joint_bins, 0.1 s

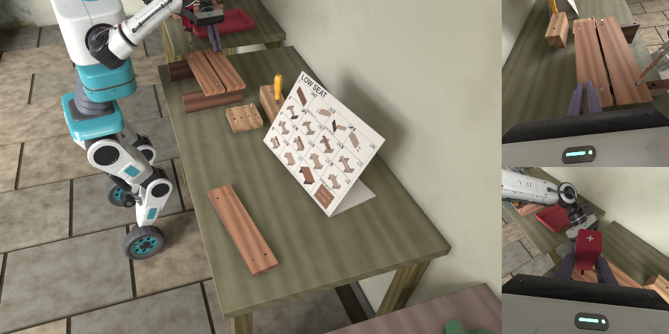R joints 124 12 -102 124 -118 65 97, 428 93 282, 66 39 -64, 50 -87 0, 42. L joints 91 37 -107 73 -38 58 -79, 541 80 118, -6 -71 -70, -100 8 0, 9. Torso joints 333. Base. Camera -67 -1476 998, 32 64 -70, 90 -44 0

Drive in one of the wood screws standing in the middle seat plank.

128 128 128 128 128 128 128 56 128 128 128 128 128 128 128 19 128 128 128 128
